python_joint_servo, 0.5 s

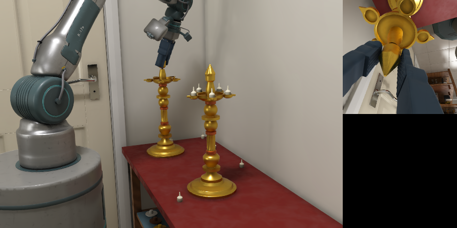R joints -29 31 74 19 82 -114, 506 360 365, -26 23 -94, -66 -75 0, 29. Torso joints 127. Base. Camera -44 -1100 520, 36 90 -22, 92 -38 -3
arm.servo_j([-0.511, 0.542, 1.293, 0.336, 1.430, -1.983])
arm.gripper.move(0.029)
torso.move(0.127)
base.move(0.000, 0.000, 0.000)

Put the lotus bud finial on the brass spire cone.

arm.servo_j([-0.515, 0.553, 1.277, 0.336, 1.439, -1.977])
arm.gripper.move(0.020)
